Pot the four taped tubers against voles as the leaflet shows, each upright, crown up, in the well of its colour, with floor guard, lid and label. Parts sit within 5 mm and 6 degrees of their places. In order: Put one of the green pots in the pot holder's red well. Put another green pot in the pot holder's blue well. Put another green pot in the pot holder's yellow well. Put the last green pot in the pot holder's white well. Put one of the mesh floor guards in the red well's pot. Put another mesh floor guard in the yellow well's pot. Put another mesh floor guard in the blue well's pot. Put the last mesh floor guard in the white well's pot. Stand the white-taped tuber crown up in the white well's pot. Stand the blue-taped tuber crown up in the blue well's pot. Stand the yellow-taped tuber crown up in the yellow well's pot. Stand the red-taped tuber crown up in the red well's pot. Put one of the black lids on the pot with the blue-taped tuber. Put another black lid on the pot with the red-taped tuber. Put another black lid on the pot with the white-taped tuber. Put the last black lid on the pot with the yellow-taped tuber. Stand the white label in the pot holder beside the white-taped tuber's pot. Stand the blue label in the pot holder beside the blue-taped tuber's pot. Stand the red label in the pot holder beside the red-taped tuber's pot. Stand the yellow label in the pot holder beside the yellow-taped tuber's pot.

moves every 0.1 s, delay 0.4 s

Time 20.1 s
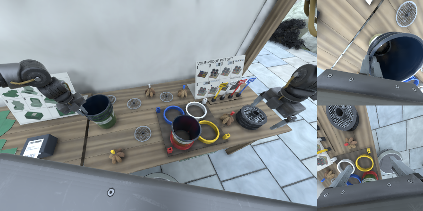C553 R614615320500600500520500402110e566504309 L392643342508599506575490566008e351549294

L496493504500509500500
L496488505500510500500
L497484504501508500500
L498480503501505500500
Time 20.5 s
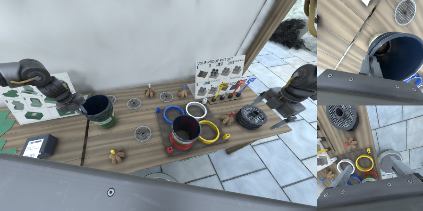C553 R614615320500600500520500402110e566504309 L391643343508599506579490560008e351549294

L499483501500502500500
L500491500
hold
hold
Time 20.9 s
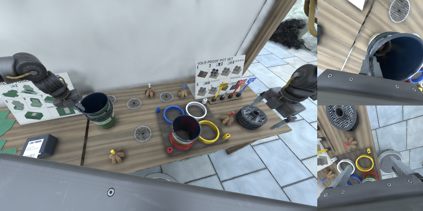C553 R614615320500600500520500402110e566504309 L389637345509599505586490550008e351548294

hold
L500487499
L500473499
L500458500
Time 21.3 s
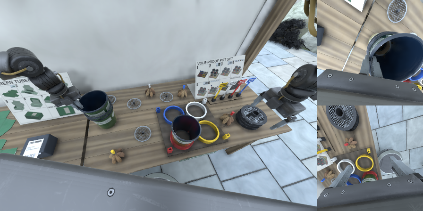C553 R614615320500600500520500402110e566504309 L389634345509599505587490549008e351546294

L500449500e501478496
L502445500e503469496
L505447501e507464499
L517458502e512466506
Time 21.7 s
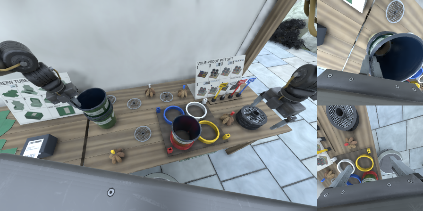C553 R614615320500600500520500402110e567504309 L389626345509599505587490549008e351545292

L532470503500501500500e516471513
L545486504e521478522
L553496506500502500500e525482528
L555503506e528486531
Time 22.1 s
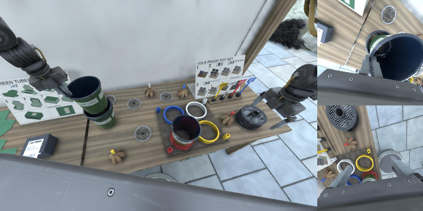C553 R614614320500600500520500402110e567504309 L391604345509599505587489549008e352534291

L556507506500501499500e531489532
L555510506500501499500e534492533
L555512506500502499500e536495533
L556513506e539498533
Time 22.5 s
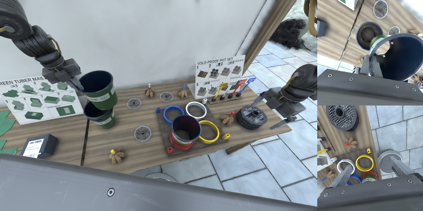C553 R614615320500600500520500402110e566504309 L410599347508600505588490547008e360523299

L555514506500501499500e541500532
L555515506500501499500e542506531
L555515506
L554515505501501499500
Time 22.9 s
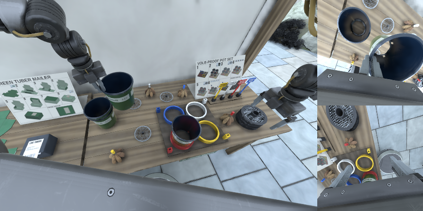C553 R614614320500600500520500402110e566504309 L433604350508600504589491545008e375519313

L554515505501502499500
L554516505
L554517506500501500500
L553519506500501500500
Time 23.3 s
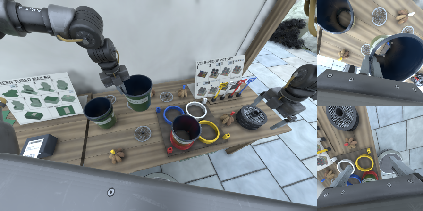C553 R613614320500600500520500402110e566504309 L454609352509600504589491545008e394521327

L551521505e551513511
L550523505501501499500
L548526505501502499500
L543532504
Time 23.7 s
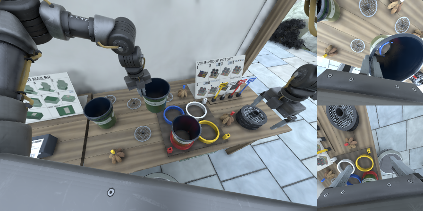C553 R614614320500600500520500402110e566504309 L479617354509600504590491543008e415525336

L537536504
L523533503
L509526502
L501514501
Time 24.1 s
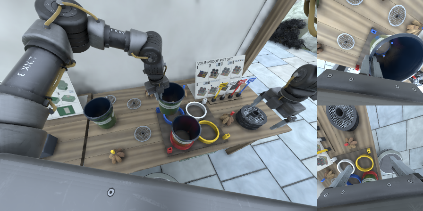C553 R613615320500600500520500402110e566504310 L501628356509600504591490541008e437533340

hold
hold
hold
L500508498
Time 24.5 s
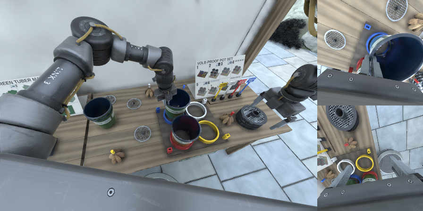C553 R613615320500600500520500402110e566504309 L509641357509599504591490541008e449544340

L500516496
L499521496
L499520499500500500500
L499517499
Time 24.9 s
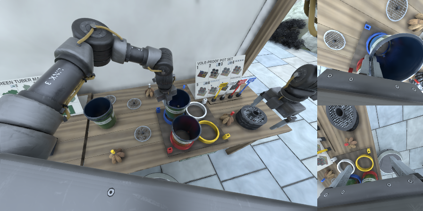C553 R613615320500600500520500402110e566504310 L509641358510599504591489541008e449545341

L500513500e504506499
Re501500500 L500507500
hold
hold
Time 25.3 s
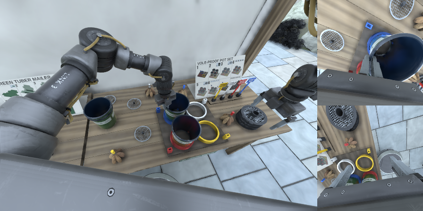C553 R614615320500600500520500402110e567504309 L509650356509599504591490541008e450550341

hold
L500500500
hold
hold
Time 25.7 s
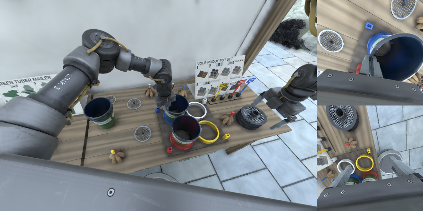C553 R614615320500600500520500402110e566504310 L509652356509599504591490541008e451551341

L500500500
L500500500500500500516
hold
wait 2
L500499500
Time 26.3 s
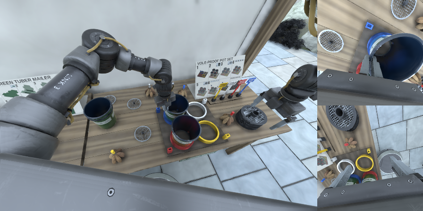C553 R613615320500600500520500402110e566504309 L509652356509599504591490541008e451551341

L500490500
L500478499
L493467498500499501500
L483461498500497501505
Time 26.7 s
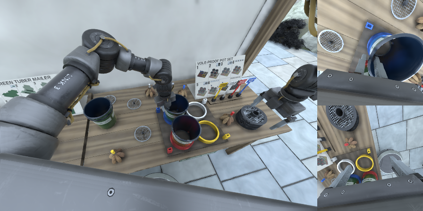C553 R613615320500600500520500402110e566504309 L509652356509600504591490541024e451551341

L469466498499494501500
L455475497499492502500e460477500
L447484496498490502497e455484499
L445490495498490502500e453489497
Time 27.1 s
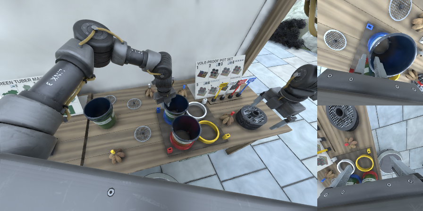C553 R613615320500600500520500402110e566504309 L507642356509600504590490542024e449546341

L444494495498489503500e453493495
L443496495498489503500e454496493
L443498495498489502500e452496490
L444500494498490502500
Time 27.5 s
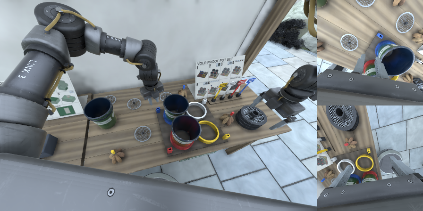C553 R614615320500600500520500402110e567504310 L488632354506600504585493553026e433536341

L444501494498490502500
L443501495498489502500
L443502495498489502500
L444502495498490502500e461501480
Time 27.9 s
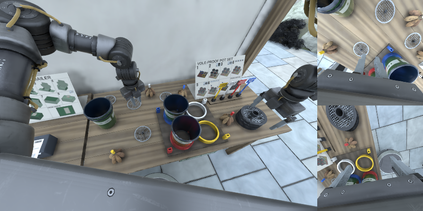C553 R613615320500600500520500402110e566504310 L464631352503600502575497566026e412534338

L445502495498489502500
L445501495498489502500
L445501494498490502500
L443501494497489502500
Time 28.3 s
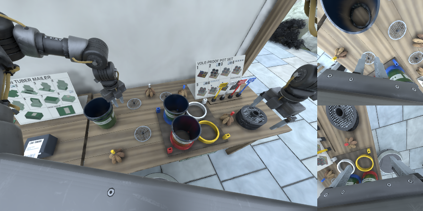C553 R614615320500600500520500402110e567504309 L440631350500600500564500577026e392535330

L444501494497489502500e469503473
L445502495498489502500e473503474
L445502495498490502500e475504474
L446501495498490501500e477507475
